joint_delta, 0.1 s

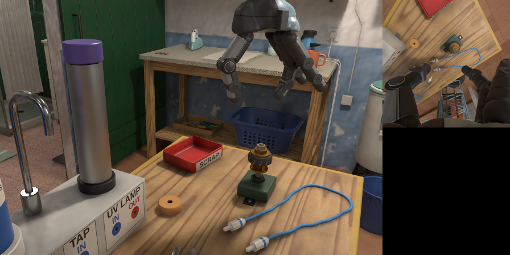R joints -11 22 -10 104 5 55 96, 682 36 252, -1 0 -100, -11 -99 0, 74, tips 0 -50 176, 30 122 160, 0 48 178, -30 122 160. Torso joints 534. Camera 165 416 429, 84 -39 -38, -41 -91 2

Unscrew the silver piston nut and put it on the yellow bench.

R480516470507514480624501t500500500i500504496m500500500r500504496
